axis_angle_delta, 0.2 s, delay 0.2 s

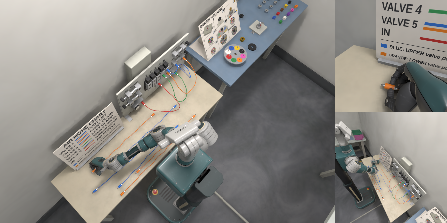R 463 318 3, 0 53 -85, 100 -2 -1, 1, tips 17 34 106, 20 56 107, 6 44 70, -10 40 62, -21 40 56. Base. Camera -30 269 1702, 23 -31 -92, -73 -68 4

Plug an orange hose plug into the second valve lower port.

position: -0.7 -2.5 7.7; rotation: 0.61 0.45 -0.66 5.7; gripper: 0.0; thumb: 0.1 0.6 -0.3; index: 0.0 -0.6 -0.3; middle: 0.0 0.0 -0.5; ring: 0.0 0.0 -0.4; little: 0.0 0.0 -0.3
base: 0.0 0.0 0.0
